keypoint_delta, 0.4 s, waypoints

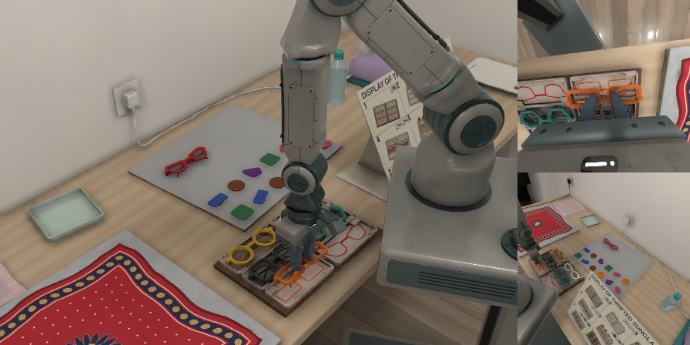R 70 864 876, 0 100 0, -69 0 -72, 26. Base. Camera 1719, -1 59 81, 100 2 0

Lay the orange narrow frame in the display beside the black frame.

R499529500481501480517501518 B500500500
